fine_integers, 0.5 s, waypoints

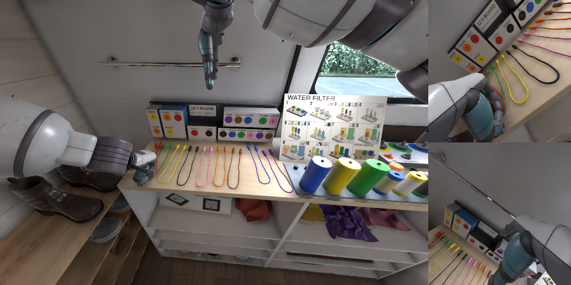R 758 11 356, 0 0 -100, 100 0 0, 119, tips 21 -14 152, 30 130 154, 6 130 155. L 653 270 1, 3 20 -98, -100 8 -1, 0, tips 24 -42 132, 29 -59 134, 9 -54 85. Base. Head 0 35. Camera 262 0 454, 81 0 -58, 0 -100 0
75844,1117,35606,22217,22210,5,11900,2129,-1365,15189,2994,12959,15360,575,13025,15451,65334,27046,111,-20143,21896,1940,0,2387,-4171,13208,2875,-5898,13366,884,-5435,8501,0,0,0,-17,6194

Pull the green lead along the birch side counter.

75941,1147,35543,22220,22213,-7,11900,2124,-1353,15192,2996,12954,15362,572,13023,15453,65531,27160,2588,-20147,21862,1940,0,2498,-5002,12966,3042,-5215,12944,890,-5543,7924,3,-2,3,-13,6196
